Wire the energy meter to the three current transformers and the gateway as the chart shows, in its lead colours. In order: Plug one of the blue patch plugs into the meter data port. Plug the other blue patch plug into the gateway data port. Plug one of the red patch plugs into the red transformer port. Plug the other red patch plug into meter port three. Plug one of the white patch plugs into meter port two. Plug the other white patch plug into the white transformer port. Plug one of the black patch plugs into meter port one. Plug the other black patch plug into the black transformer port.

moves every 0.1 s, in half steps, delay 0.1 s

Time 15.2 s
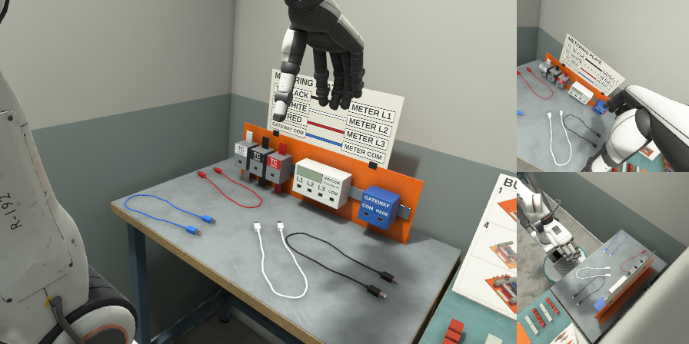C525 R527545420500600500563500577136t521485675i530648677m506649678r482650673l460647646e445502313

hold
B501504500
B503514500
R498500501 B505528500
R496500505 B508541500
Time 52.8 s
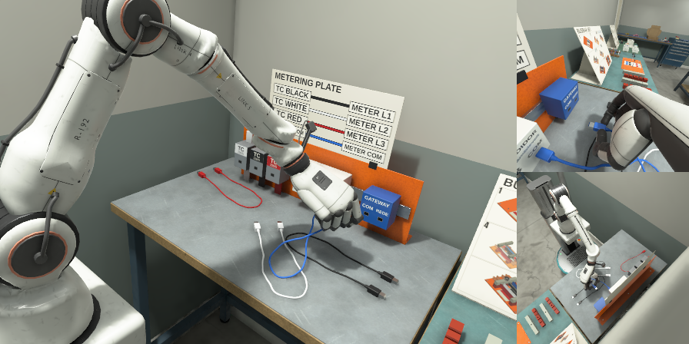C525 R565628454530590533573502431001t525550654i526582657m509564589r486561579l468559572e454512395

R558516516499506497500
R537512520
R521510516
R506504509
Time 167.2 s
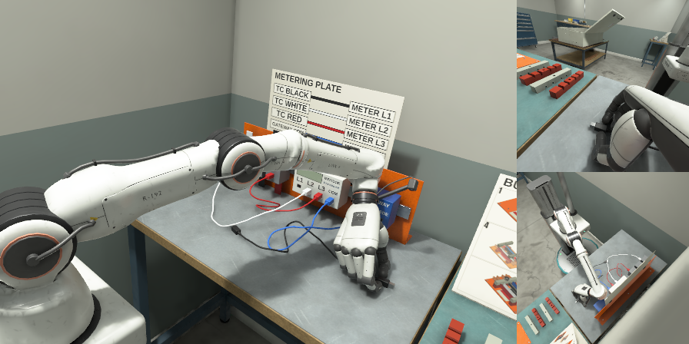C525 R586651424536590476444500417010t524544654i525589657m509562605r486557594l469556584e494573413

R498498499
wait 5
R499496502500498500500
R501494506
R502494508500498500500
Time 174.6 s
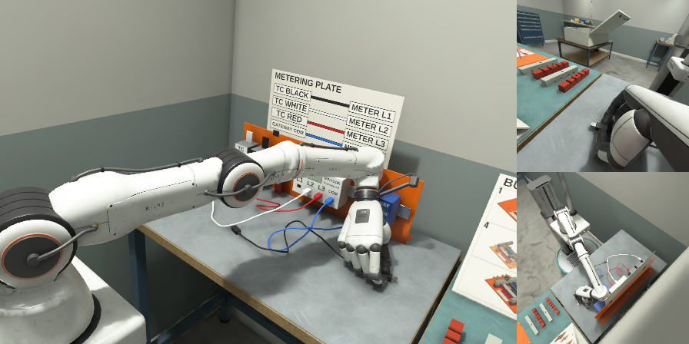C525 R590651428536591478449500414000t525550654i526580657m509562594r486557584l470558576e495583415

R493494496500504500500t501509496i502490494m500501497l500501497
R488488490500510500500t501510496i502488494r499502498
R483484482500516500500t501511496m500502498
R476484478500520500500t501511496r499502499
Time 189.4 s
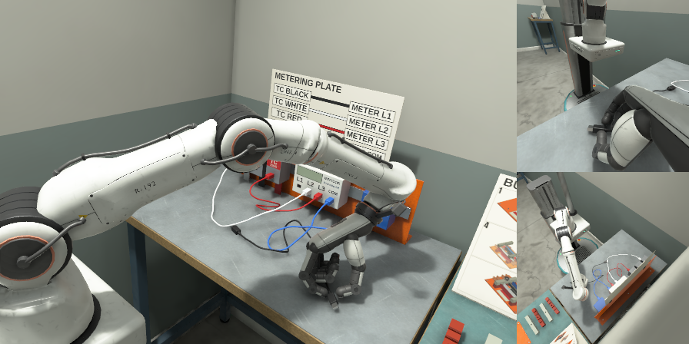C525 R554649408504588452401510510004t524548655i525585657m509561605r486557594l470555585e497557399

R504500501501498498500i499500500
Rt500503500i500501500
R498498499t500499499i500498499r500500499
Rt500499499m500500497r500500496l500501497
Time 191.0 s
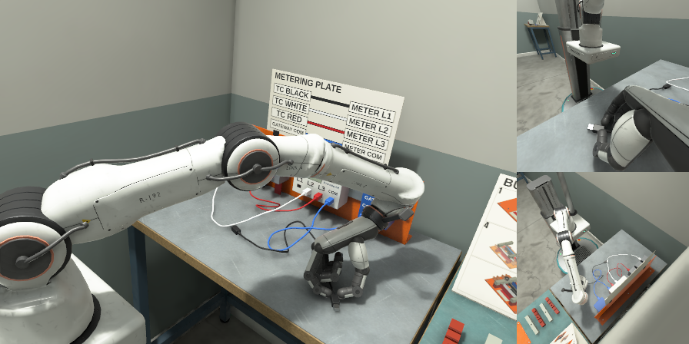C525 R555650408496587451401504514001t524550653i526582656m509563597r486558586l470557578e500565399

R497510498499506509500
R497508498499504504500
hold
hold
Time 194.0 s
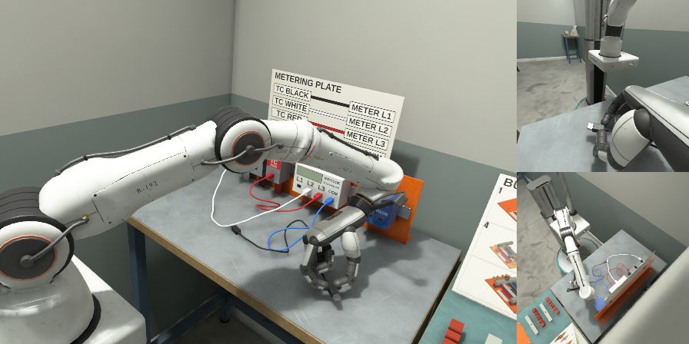C525 R552645409506586450401498484002t524549654i526581656m509564589r486561579l469560572e495559404

R465490510500464500500
R465492510500464500500
R465494510500464500500
R463496509499464502500
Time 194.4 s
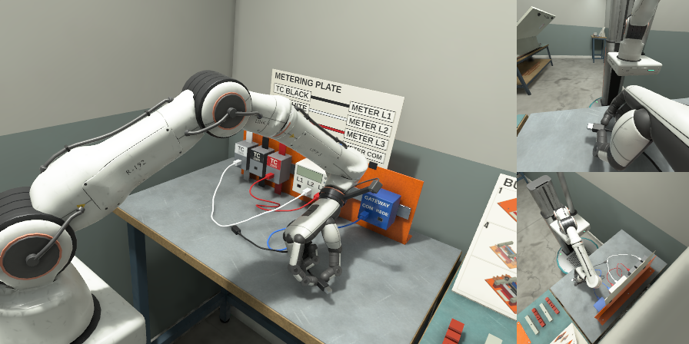C525 R545644412521586454410499457002t524549654i526581656m509564589r486561579l469560572e486545408

R463496509501464503500
R466496509502464501500
R467496510500464500500
R466498511500464500500
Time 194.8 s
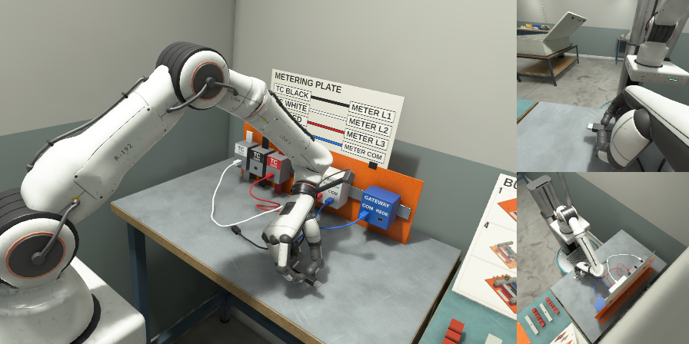C525 R539643414533586462426498433002t524549654i526581656m509564589r486561579l469560572e475534409

R466498511500462500500
R465498513499462502500
R464496515499462502500
R465496518502462501500
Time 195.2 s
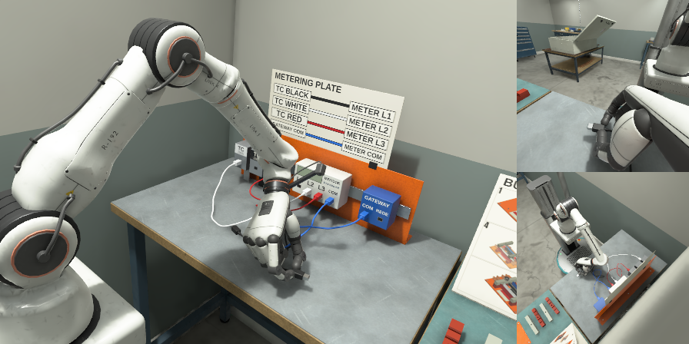C525 R532644418543586472448498414002t524549654i526581656m509564589r486561579l469560572e465526409

R464496522502464501500
R463494528499464502500
R460494532499464502500
R458492535502464501500
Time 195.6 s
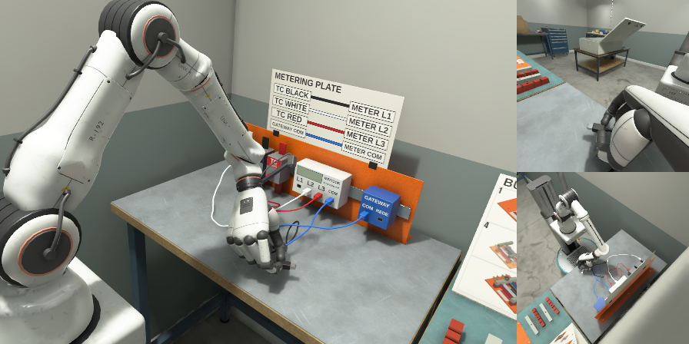C525 R524643425548586485475498403002t525549654i526581656m509564589r486561579l469560572e455519408

R459488540502464501500
R460486548500462500500
R462484551500464500500
R468480556502466501500
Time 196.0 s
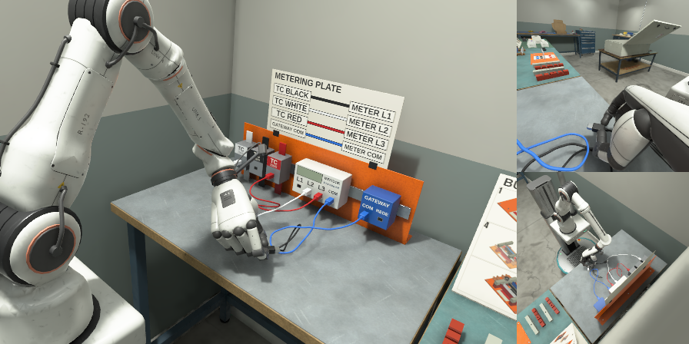C525 R516641435551586500503498400002t525549654i526581656m509564589r486561579l469560572e445514406

R479476562502464501500
R491474566502466501500
R499470571502466501500
R513466573500466500500
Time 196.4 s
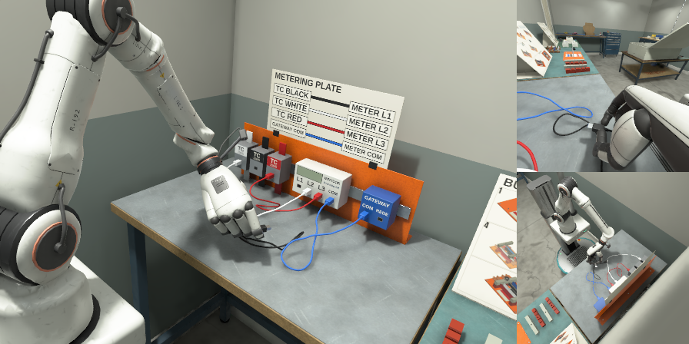C525 R512635450549586513529498404002t525549654i526581656m509564589r486561579l469560572e438511404

R521466574500468500500
R531470577502470501500
R538476577502474501500
R545484577503478499500
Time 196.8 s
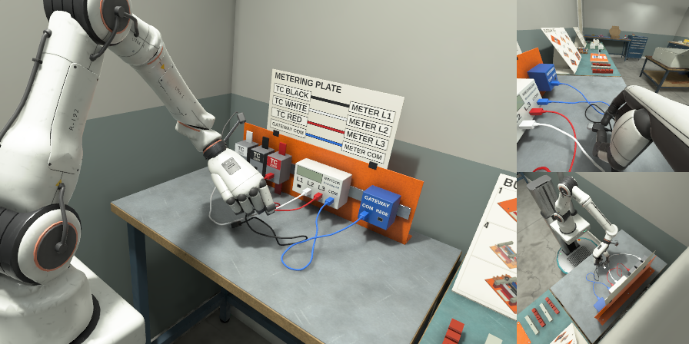C525 R518628470543587524552498415002t525549654i526581656m509564589r486561579l469560572e438512405

R549494575503480499500
R551502569503484499500
R546506561503488499500
R539512549503492499500
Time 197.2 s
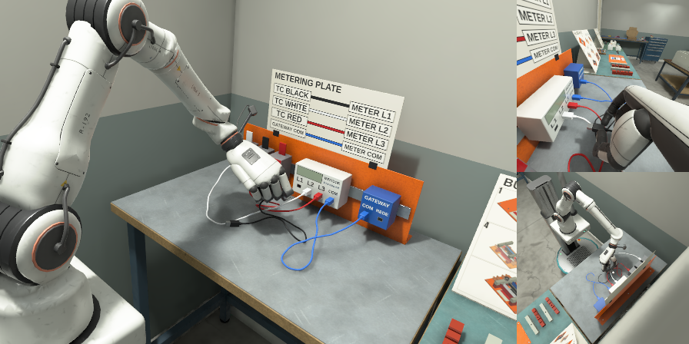C525 R527628485540587529562498421002t525549654i526581656m509564589r486561579l469560572e442516411

R534516539501494498500
R526514526
R516510515
R508506505503500499500
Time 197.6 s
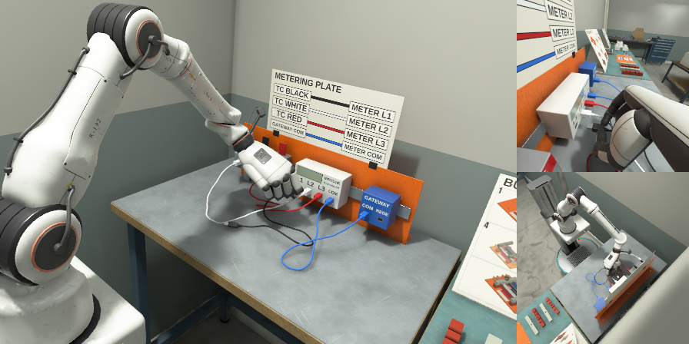C525 R533631493539587530564498424002t525549654i526581656m509564589r486561579l469560572e446522417

hold
hold
hold
hold
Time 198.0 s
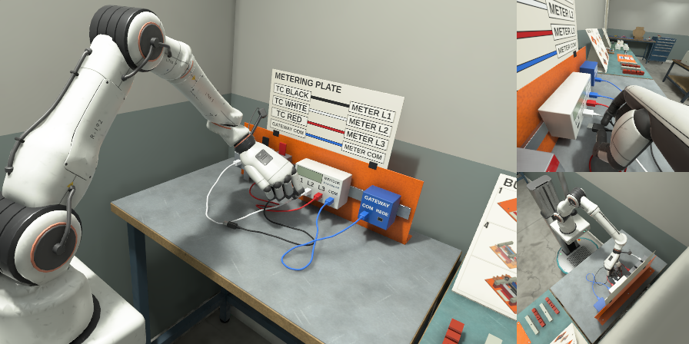C525 R534632494539587531565499424002t525549654i526581656m509564589r486561579l469560572e447523418

hold
R502498497
hold
hold
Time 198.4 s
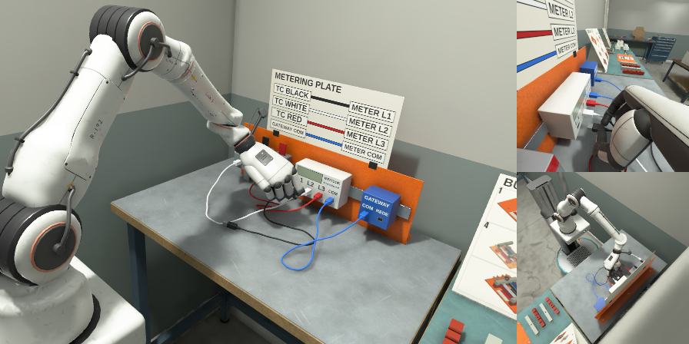C525 R534632494539587531565499424002t525549654i526581656m509564589r486561579l469560572e447523418

hold
hold
hold
R503498502501496498500
R509498508501490498500
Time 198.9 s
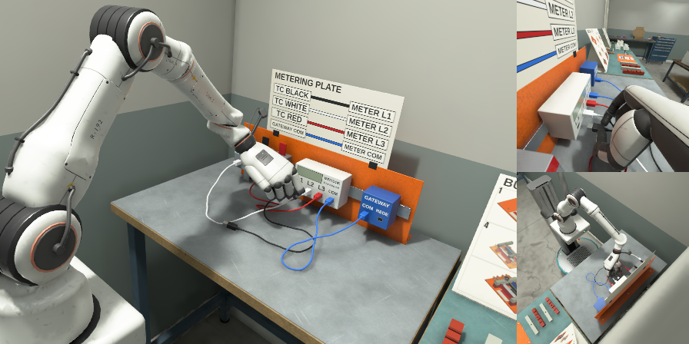C525 R534632494539587531565499424002t525549654i526581656m509564589r486561579l469560572e447523418

R511498509501490498500
R511498509503490499500t500512495
R509498508t501513495i502488494
R509496508
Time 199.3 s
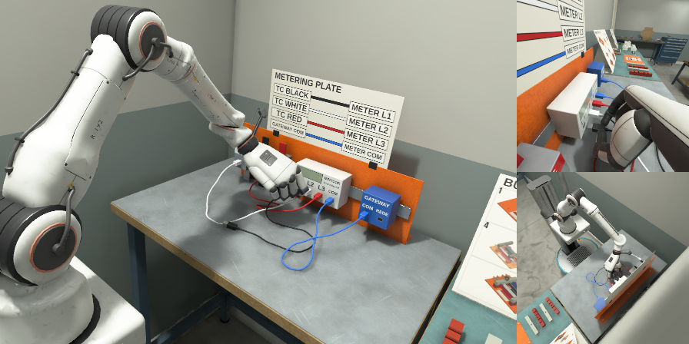C525 R537632496537586535570499429002t524549654i526581657m509564589r486561579l469560572e447522417

R508498510
R506500506
R503500502
R504502501
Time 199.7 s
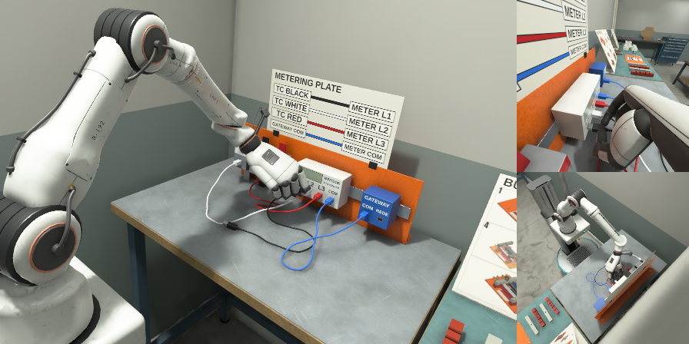C525 R538632498537586535570499429001t524550655i526581657m509564589r486561579l469560572e448523418

hold
hold
R503504499
hold
